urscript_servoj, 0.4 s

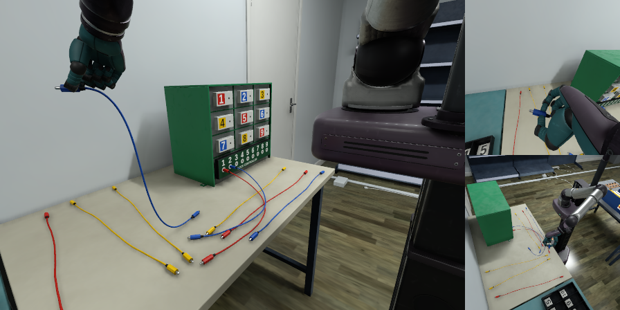R joints -101 54 -73 92 24 32 83, 487 433 409, 31 41 -86, 84 -55 4, 1, tips 18 35 106, 20 57 108, 7 45 63, -10 43 56, -22 42 51. Torso joints 866. Base. Camera -9 576 418, 61 -73 -31, -77 -63 -3
servoj([-1.7671, 0.9467, -1.2694, 1.5970, 0.4147, 0.5601, 1.4416])
rq_move(252)
set_thumb([0.018, 0.035, 0.106])
set_index([0.020, 0.057, 0.108])
set_middle([0.007, 0.045, 0.063])
set_ring([-0.010, 0.043, 0.056])
set_little([-0.022, 0.042, 0.051])
set_torso([0.866])
set_base([0.000, 0.000, 0.0000])

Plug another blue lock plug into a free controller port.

servoj([-1.7122, 0.9869, -1.4612, 1.6705, 0.3980, 0.7512, 1.5993])
rq_move(255)
set_thumb([0.019, 0.043, 0.102])
set_index([0.021, 0.049, 0.103])
set_middle([0.007, 0.044, 0.063])
set_ring([-0.010, 0.042, 0.056])
set_little([-0.021, 0.041, 0.052])
set_base([0.000, 0.000, 0.0003])
